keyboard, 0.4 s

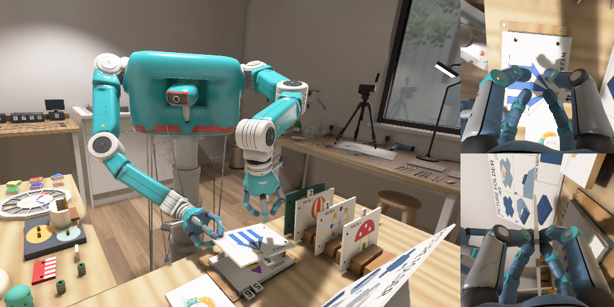R -14 395 557, 67 3 -74, 46 77 44, 6, tips 0 -10 119, 9 0 119, 0 9 119, -10 0 120. L 104 322 574, 20 96 18, 98 -19 -7, 25, tips 0 19 123, 19 0 123, 0 -19 123, -19 0 123. Base. Camera 477, 1 29 96, 100 -5 0

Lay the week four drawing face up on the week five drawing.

R> d2 f6 w2 x6
